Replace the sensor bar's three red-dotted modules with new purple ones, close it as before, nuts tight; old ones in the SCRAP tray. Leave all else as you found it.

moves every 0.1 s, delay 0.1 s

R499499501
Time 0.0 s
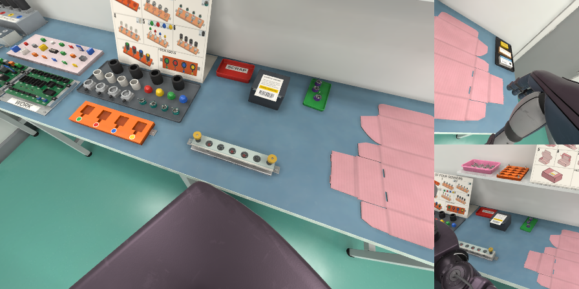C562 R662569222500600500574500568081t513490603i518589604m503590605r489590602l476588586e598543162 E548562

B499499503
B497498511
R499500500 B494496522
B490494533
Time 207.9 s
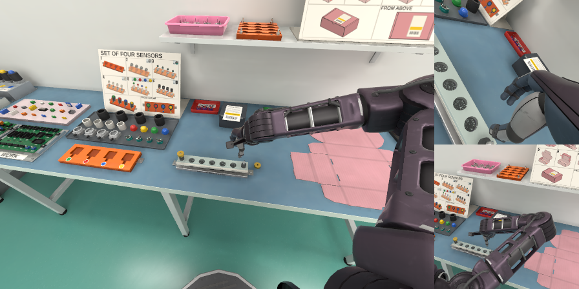C547 R522609343500600500469500595038t513514604i520564605m506564605r492534555l482533550e589540299 E488546

R541526498501478499500e532528467
R527526499501485499500
R514522499500492499500
R504513499
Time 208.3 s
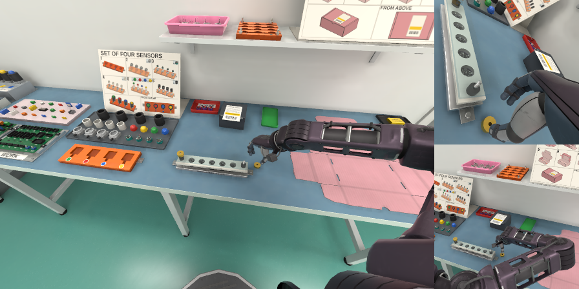C547 R538619343500600500442500581038t513514604i520564605m506564605r492534555l482533550e603552286 E488546

hold
hold
R499500500
hold
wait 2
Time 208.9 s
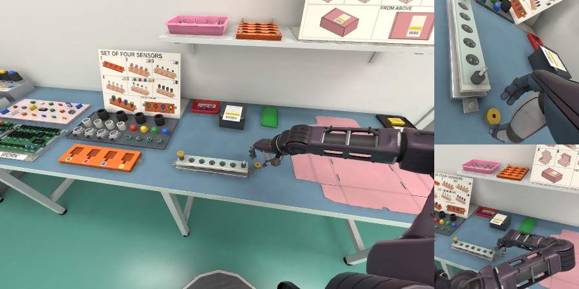C547 R540622343500600500440500580038t513514604i520564605m506564605r492534555l482533550e603553286 E488546

hold
R500507500
R500515500
R500519500
R499517499
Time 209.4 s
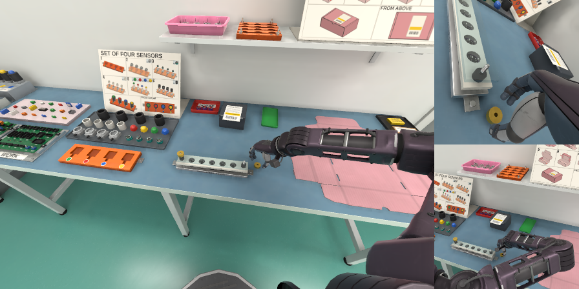C547 R540625343500600500440500580038t513514604i520564605m506564605r492534555l482533550e602554287 E488546

R499510499
hold
hold
Rt500505500i500495500m500495500
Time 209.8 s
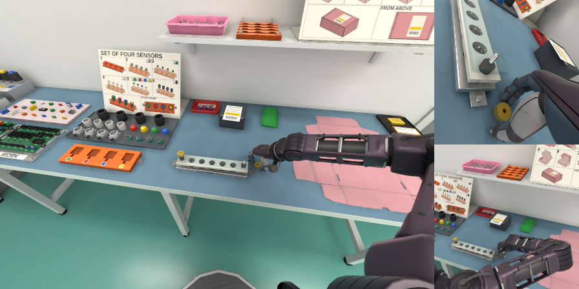C547 R540630343500600500440500580038t513514604i520564605m506564605r492534555l482533550e602556288 E488546

hold
Ri500495500
Rt500504500i500495500m500495500
Ri500495500m500495500
Rt500503500i500495500
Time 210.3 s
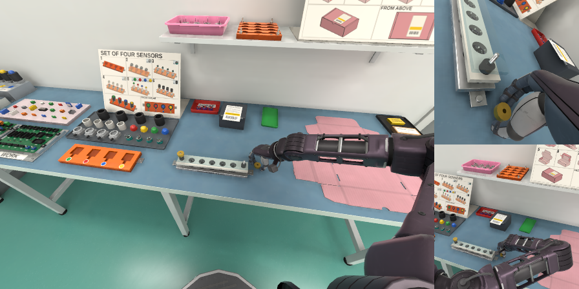C547 R540630343500600500440500580027t513519604i520559605m506559605r492534555l482533550e602556288 E488546

Rt500504500i500495500m500495500
Rt500504500i500495500m500495500
Rt500499500i500494500m499500500
Rt500502500i500499500m500499500
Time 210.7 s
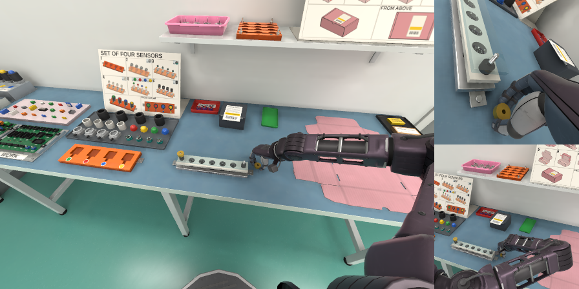C547 R540630343500600500440500580020t513521605i520554606m506554606r492534555l482533550e602556288 E488546

Rt500507499i499498499m500497499r500500499
Rt501513497i499496498m500494498r500500497l500500498
R500499500t501514496i499494498m500494497
R500492500
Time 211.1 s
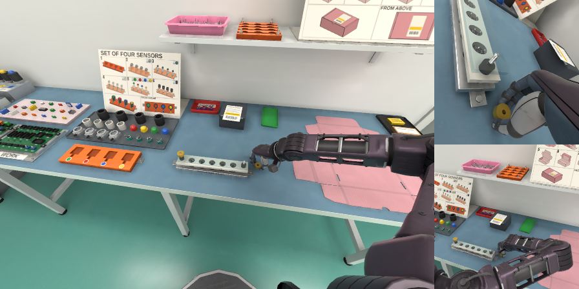C547 R540630343500600500440500580019t513522605i520553605m505554606r492534554l482533549e602556288 E488546

R499482499501499500500i499493498m499492497r500500498l501500498
R495467498501496500500r500500498e507494491
R491456496500491500500r500500498l501500498e506490491
R482454493499480500500e501487498
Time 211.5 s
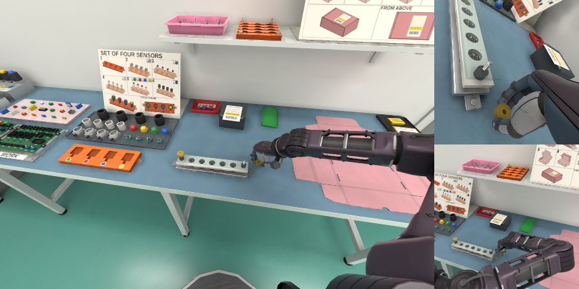C547 R540623343500600501438500579018t513523604i520552605m505553605r492534551l483533547e603554286 E488546

R473461490499470500500m500493498r500500498l500500498e494486507
R468475489500465500500e488488514
R470492489500466500500
R479505492500476500500r500501498l500501499
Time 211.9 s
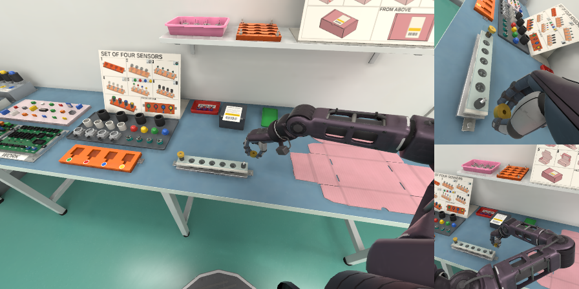C547 R531608339500600500415500552017t513523604i520552605m505553606r492534549l482533545e601549288 E488546

R488512495500487500500
R496511497500495500500
hold
R499500500
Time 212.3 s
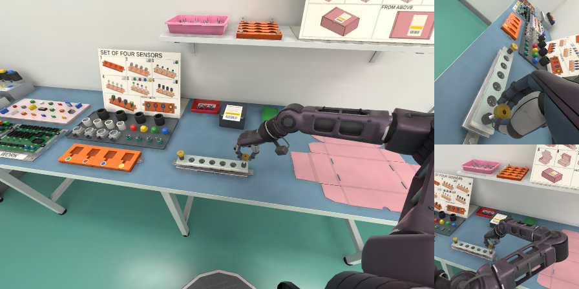C547 R525611337501600500405501531017t513523604i520552605m505553606r492535548l482534544e598549292 E488546

Rm500493497r499501499l500501499
hold
hold
R499502498502500500500
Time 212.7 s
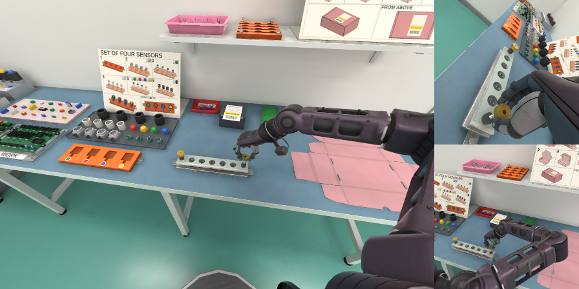C547 R525611337500600500405500531017t513523604i520552605m505553606r491535547l482535543e598549292 E488546

R498504498504500501500
R499506498
R499506499
R499507499500502500500
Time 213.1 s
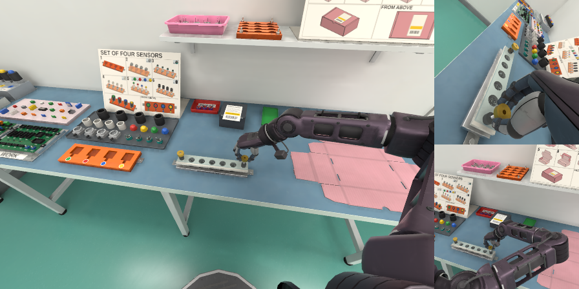C547 R525613337499600503405498531017t513523604i520552605m505553606r491535547l482535543e598550292 E488546

R499507499500505500500
R499504499500514499500
R500501499500523499500
R499500499499533500500e503507497
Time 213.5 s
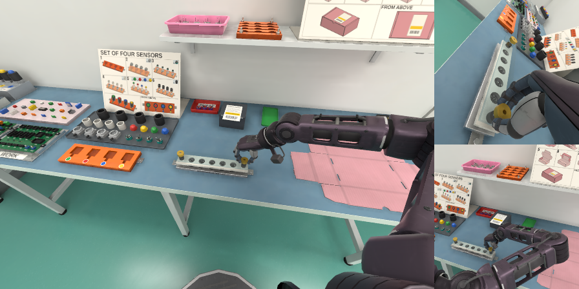C547 R525615337501600503410499543017t513523604i520552605m505553606r491535547l482535543e598551292 E488546

R500500500499539500500
R500500501500545500500
R500500501501549500500
R500500501501551500500
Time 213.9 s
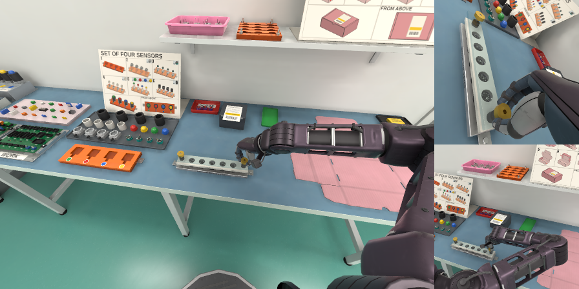C547 R525616337502600502445500584017t512523604i521552605m505554606r491535547l482535543e598554292 E488546

R500500501501549500500e475503525
R500500501501540500500e475498523
R499500500500530500500
R500500500500518499500e481478514
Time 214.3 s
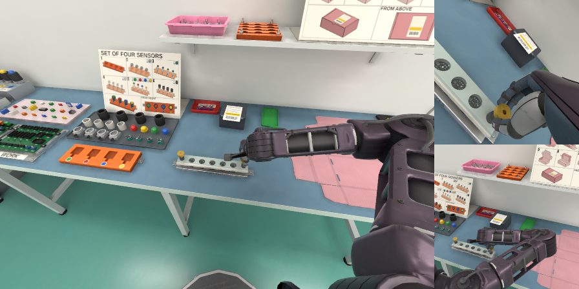C547 R525616337503600501503499600017t513522604i520551605m505553605r491535547l482535543e590556300 E488546

R500500500500508499500
hold
hold
R502500505499500502500t501509498i499497499m500495498
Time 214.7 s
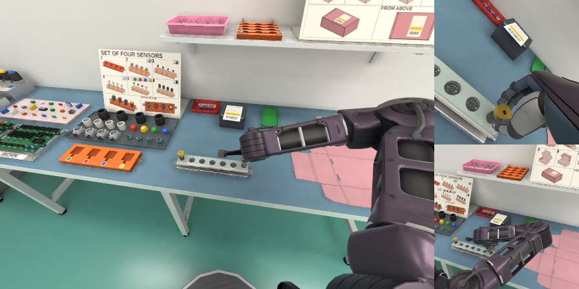C547 R525615338503600501514499599017t513522604i520551605m505553605r491535547l482535543e585550304 E488546

R503500510499500503500t500503500i500499500m500499500e506496496
R499499512500497503500t500500499i500502500m500502500e502495498
R494500512500493501500t499501499i501505500m500506501
R491501513500491500500t500502499i500508500m500509500
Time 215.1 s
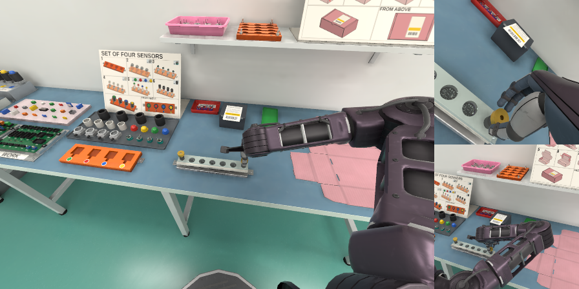C547 R525615341500600500512500599027t512512605i520551605m505553605r491535547l482535543e586549304 E488546

R492500514501491500500t501502499i500512500m500511500r500498502l500499501
R496500515501491500500t502506500m500508500r500499505l500498505
R501500514500491500500t501510499r500499504l500499503
R506500511500491500500t498513499r500500503
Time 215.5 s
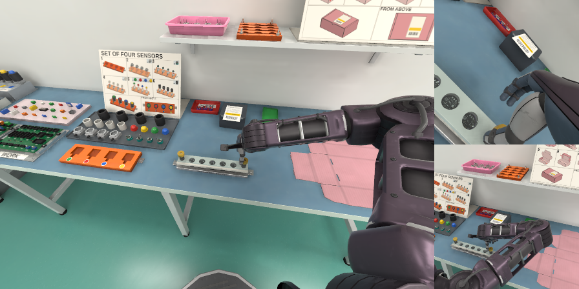C547 R523616345500600500500500600047t517503604i520563605m505564605r491534550l482533546e585549304 E488546

R509500507501491500500t494514499r500501503l501499502
R511500501501491500500t490511500l501499503
R510500495500490500500t489504500r500500503
R507500490500490500500t491499500
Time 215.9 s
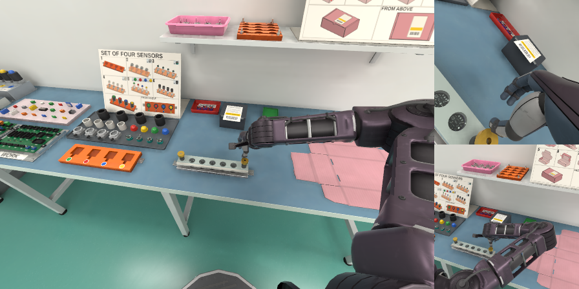C547 R526616347500600500488500599031t515521603i520564605m505564605r491535553l482533548e588549301 E488546

R502500487500490500500t497495501l500500501
R498500487500491500500t501494501r500500501
R495500487500491500500t503494501
R491499489500491500500t504494501
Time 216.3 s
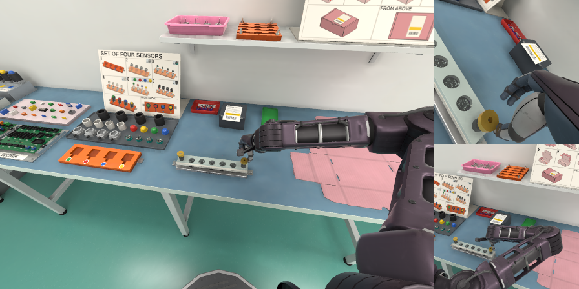C547 R527616343500600500475500597034t508517604i520564605m505564605r491534555l482532550e593549297 E488546

R487499492500491500500t506495501e497496502
R484499497500491500500t507497500
R484500501500491500500t508500500
R486499506500492500500t507503500
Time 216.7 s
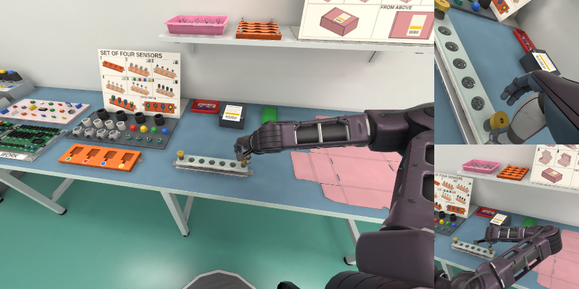C547 R523615340500600500463500593044t511507604i520564605m505564605r491534555l482533550e592548298 E488546

R490500510500492500500t505506500
R494500512500491500500t502508500
R498500512500491500500t499510500
R503499511501491500500t496510500
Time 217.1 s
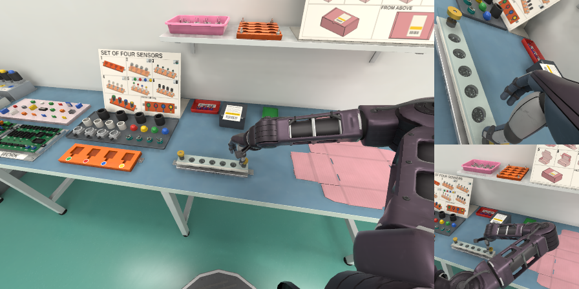C547 R520615344500600499452501588044t520508605i520564605m505564605r491534555l482533550e590547300 E488546

R507500508501491500500t493509499
R511501503500491500500t491504499
R512501498500491500500t489499500
R510500492500492500500t490495501
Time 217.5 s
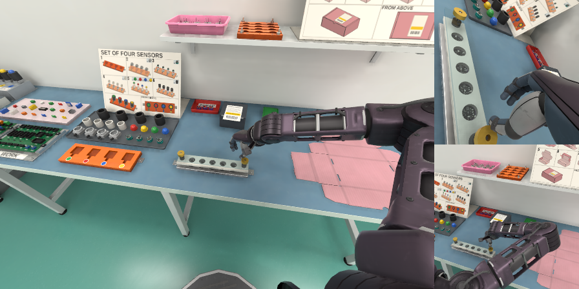C547 R522615346500600500442500581029t517523603i520564605m505564605r491534555l482533550e591546299 E488546

R506501488500492500500t493492501e512506490
R502500486500491500500t497490501e512508490
R498500485500491500500t500489501e508507493
R493500487500491500500t503491501
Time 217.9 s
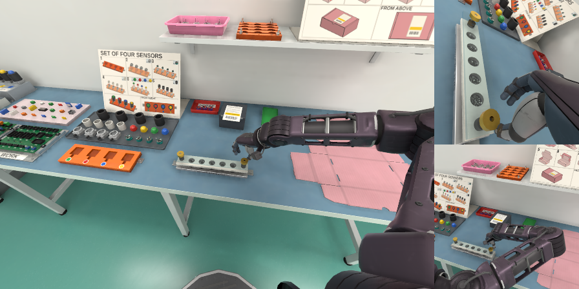C547 R524616342500600500433500574036t506516604i520564605m505564605r491534555l482533550e595548295 E488546

R490500490500491500500t504495500
R487500494500491500500t506499500
R486500499500492500500t505501500
R486500503500492500500t505505501
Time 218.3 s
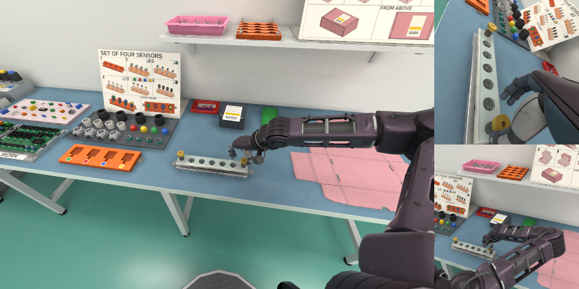C547 R521616339500600500424500565046t509505604i520564605m505564605r491534555l482533550e595549295 E488546

R488499506500491500500t505509501
R491499509500491500500t503512500
R496500512500491500500t499515500
R501500512500491500500t495514499
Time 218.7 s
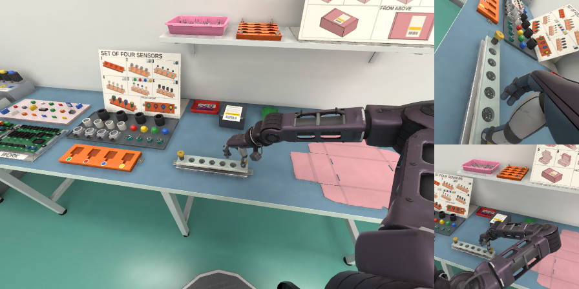C547 R517616341500600500417500556045t521507605i520564605m505564605r491534555l482533550e591548299 E488546

R506501510501491500500t492510499
R511501504500491500500t490504500e505501496
R513501499500491500500t491499500e507501494
R512501494500491500500t492495501
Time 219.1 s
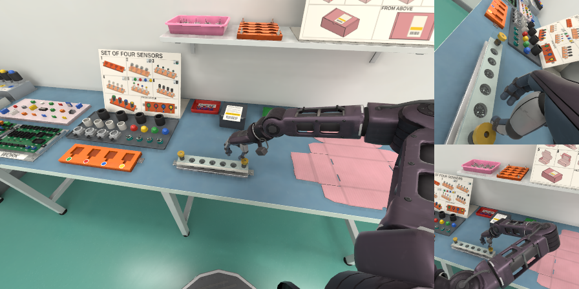C547 R519616343500600500411500545028t515524603i520564605m505564605r491534555l482533550e591548299 E488546

R509501491500492500500t495491501
R506501487500492500500t498489501
R503500486500492500500t501488501
R501500489500494500500t504489501
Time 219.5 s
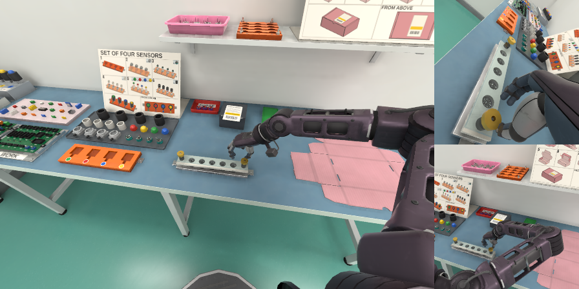C547 R522616340500600500406500534034t505518603i520564605m505564605r491534555l482533550e594549296 E488546

Rt507493501
Rt507497501
Rt504502500
Rt502504500
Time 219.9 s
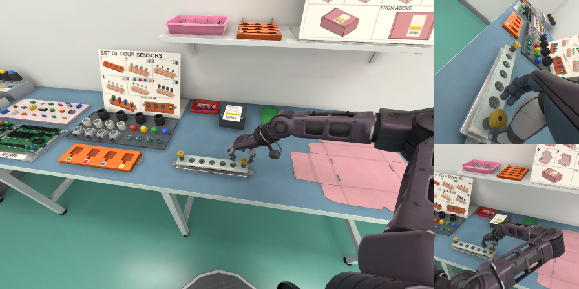C547 R522616338500600500405499530043t512509605i520564605m505564605r491534555l482533550e595549296 E488546

R497500497t501505500
R493499494
R489499493t501505500
R486499495t502507500
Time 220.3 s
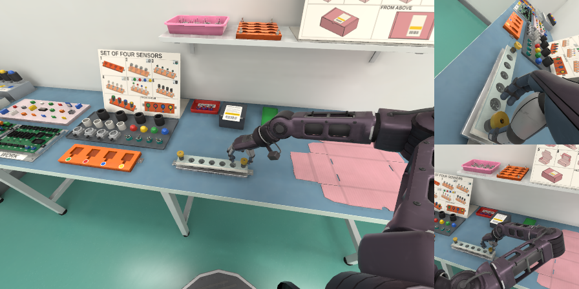C547 R521616337500600500405500531044t511508605i520564605m505564605r491534555l482533550e594549296 E488546

R485500500t503510500
R486499506t502512499
R489499511t499513499
R494500513t495512499
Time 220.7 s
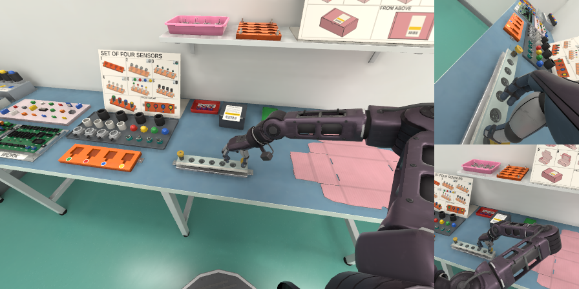C547 R517616338500600500405500531040t519511605i520564605m505564605r491534555l482533550e592549299 E488546

R501500513t493507499
R507500511t493502500
R510500507t495498500
R512500502t496496500
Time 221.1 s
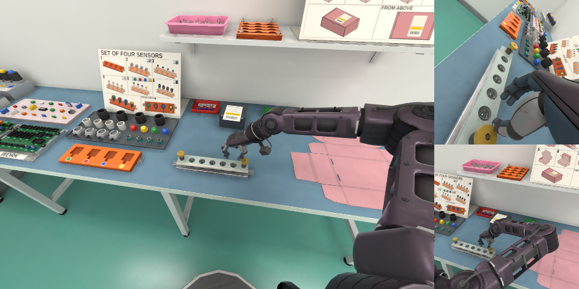C547 R517616342500600500405500531029t512522603i520564605m505564605r491534555l482533550e590549300 E488546

R512500496t498494500
R510500491t500493501
R506500488t502493501e507496493
R501499487t504494501e506495494
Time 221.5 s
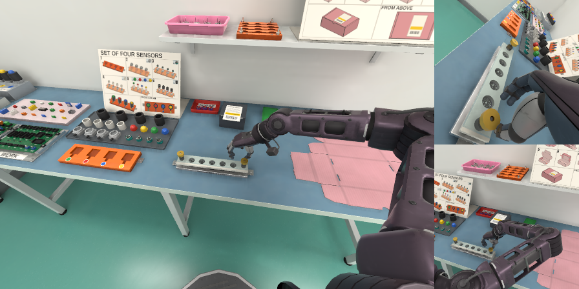C547 R522616341499600500405499531035t507517604i520564605m505564605r491534555l482533550e593550297 E488546

R496499487t506495501
R491499489t508497501
R487500493t508501501
R485500498t508504500
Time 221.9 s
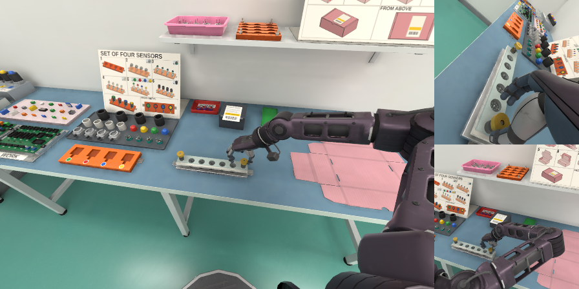C547 R521616337500600500405500531045t510506604i520564605m505564605r491534555l482533550e594549296 E488546

R485500503t506508500
R487499508t502511500
R492499511t498512500
R497499513t495512499
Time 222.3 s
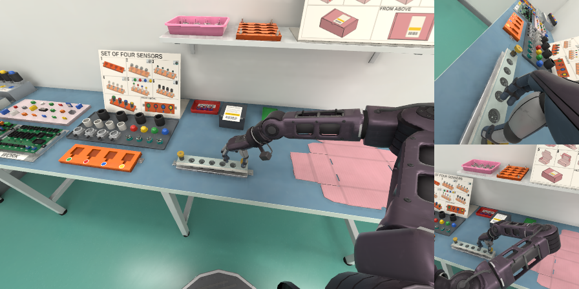C547 R516617338500600500405500531043t521508605i520564605m505564605r491534555l482533550e591549299 E488546

R503500513t493508499
R509500511t491503500
R513501505t490498500
R515501499t490494501
